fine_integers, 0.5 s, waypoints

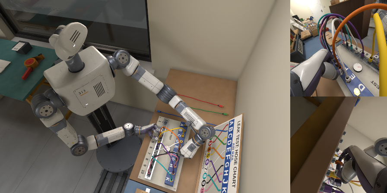R 416 215 45, 98 17 -11, -16 98 12, 1, tips 17 35 105, 19 57 107, 6 46 62, -10 44 55, -22 42 50. L 563 216 82, -36 -16 -92, -24 97 -7, 2, tips 15 -35 124, 16 -58 125, 7 -45 62, -10 -43 56, -22 -42 51. Base. Camera 800 -120 1203, -49 32 -81, 63 77 -8
41596,21475,4454,-469,16830,2211,88,1682,3527,10487,1862,5672,10680,646,4559,6211,-994,4377,5550,-2199,4247,5036,56255,21644,8159,3172,-27268,1681,182,1485,-3506,12407,1572,-5832,12494,684,-4544,6242,-999,-4308,5610,-2201,-4166,5076,0,0,0

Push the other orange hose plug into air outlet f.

41658,21472,4305,-475,16842,2192,0,2279,6002,8906,2498,3385,8898,648,4555,6261,-1009,4309,5483,-2192,4160,5030,56348,21621,7712,3171,-27094,1654,31,2191,-7216,10403,2406,-2206,10381,680,-4551,6241,-1015,-4291,5597,-2170,-4166,5067,-2,1,2
